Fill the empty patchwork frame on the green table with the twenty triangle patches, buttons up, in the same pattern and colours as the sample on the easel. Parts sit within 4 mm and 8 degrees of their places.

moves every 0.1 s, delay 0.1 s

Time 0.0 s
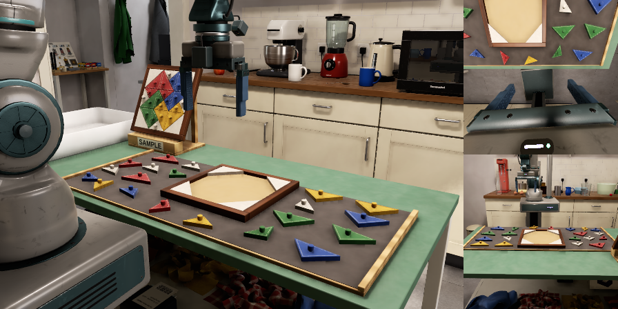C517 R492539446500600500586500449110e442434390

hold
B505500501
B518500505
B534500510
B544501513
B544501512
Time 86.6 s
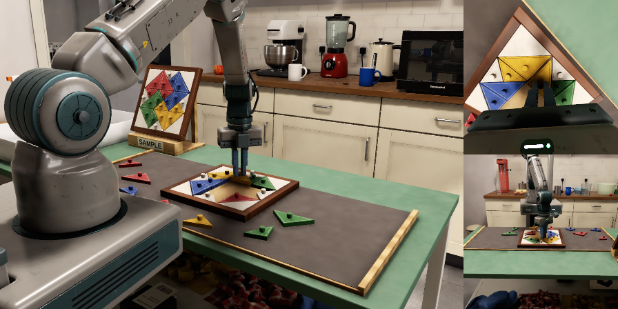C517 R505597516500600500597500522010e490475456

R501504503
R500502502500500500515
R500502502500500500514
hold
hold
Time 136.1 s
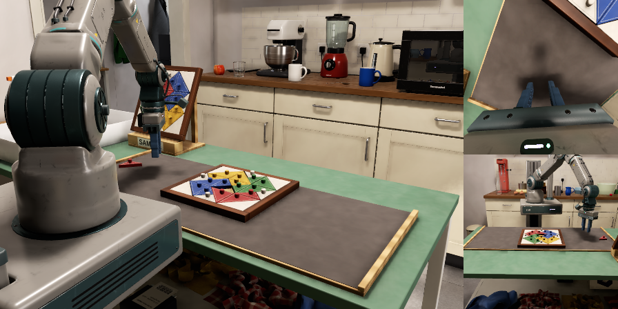C517 R441590544500600500504500400030e433477475

R458507531500489500500
R469508523501492501500
R479506516501495501500
R488503509500497500500
R494501504
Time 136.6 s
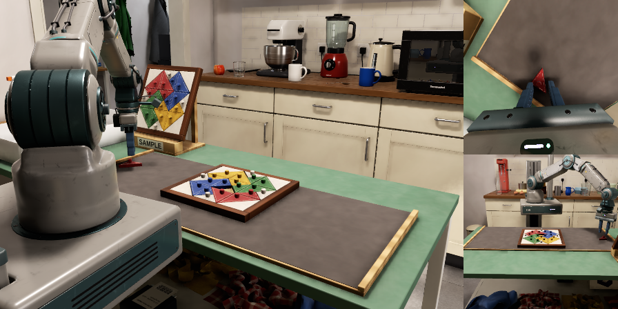C517 R421594558500600500521500402030e425491481

hold
hold
hold
hold
R501506499
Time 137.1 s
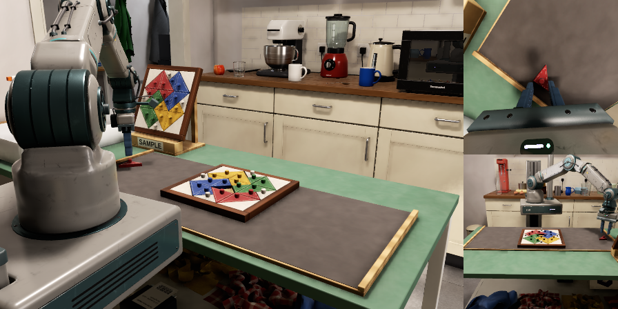C517 R420594559500600500522499403030e424492482

R502512498
R502514498
R501512499
R500509499
R500505500501500500470
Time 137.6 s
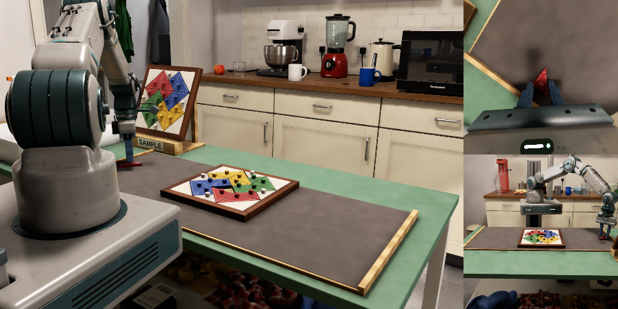C517 R420600558500600499522499403030e424495483

hold
hold
hold
R500499500
R500493500
R501486499
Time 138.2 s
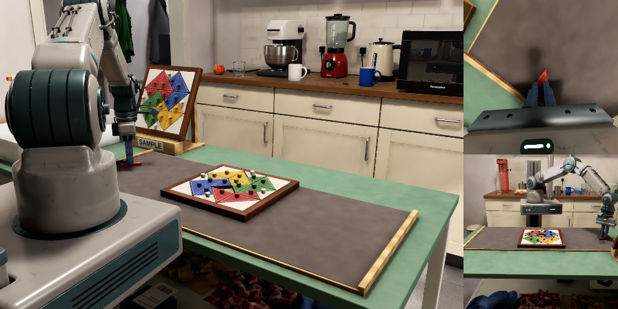C517 R420600558500600500522500403010e424495483

R507480494500502500500
R515477487500505500500
R526479478499509501500
R536484470499513501500e519467484
R546491462500516500500
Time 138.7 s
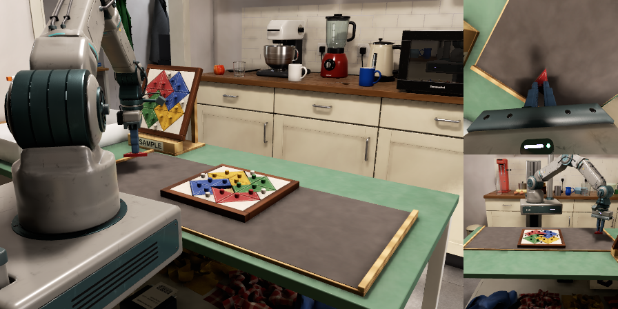C517 R428590552500600500513500401010e427484479

R551495457500517500500
R553497455499518500500
R554499455499518500500
R554500455500518500500
R554500455500519500500
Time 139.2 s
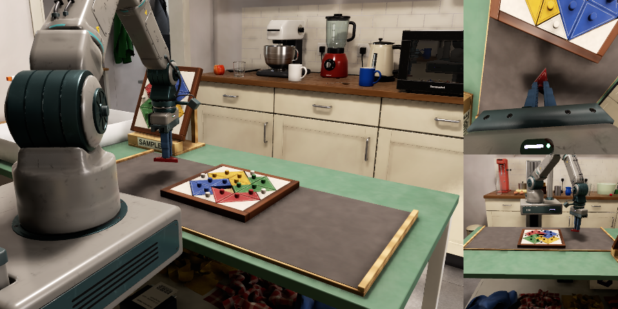C517 R457588530500600500481500402010e439469469

R553500455499519500500
R553500456499518500500
R550501458500517500500
R546502462500515499500
R536504469499512500500
